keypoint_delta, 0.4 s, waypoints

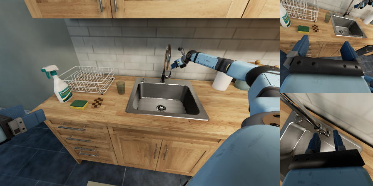R 303 335 872, -41 67 63, 84 0 55, 39. L -353 245 230, 31 26 91, 95 -9 -30, 94. Camera 511, 0 58 81, 100 0 0

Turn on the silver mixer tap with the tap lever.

R483535535 L500500500
